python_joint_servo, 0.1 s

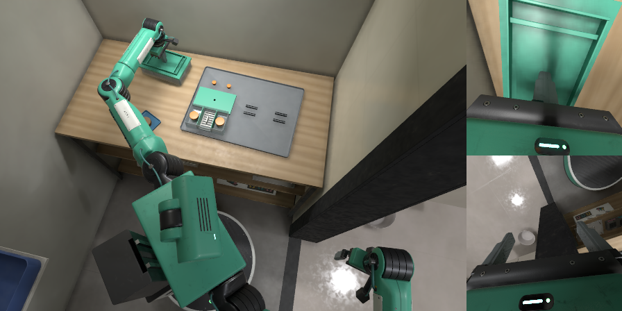R joints 139 67 -115 120 -64 98 -161, 432 -337 1091, 0 0 -100, -53 85 0, 110. L joints 114 97 -114 59 -93 88 -91, 326 893 876, 1 1 -100, -80 -60 -2, 0. Torso joints 550. Base. Camera 111 -166 2014, 19 34 -92, 85 -52 -1
right.servo_j([2.422, 1.161, -2.012, 2.103, -1.117, 1.717, -2.803])
right.gripper.move(0.110)
left.servo_j([1.995, 1.697, -1.984, 1.023, -1.618, 1.534, -1.592])
left.gripper.move(0.000)
torso.move(0.550)
base.move(0.000, 0.000, 0.000)

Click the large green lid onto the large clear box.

right.servo_j([2.425, 1.161, -2.010, 2.101, -1.114, 1.720, -2.804])
left.servo_j([1.992, 1.702, -1.962, 1.029, -1.625, 1.557, -1.591])
torso.move(0.549)
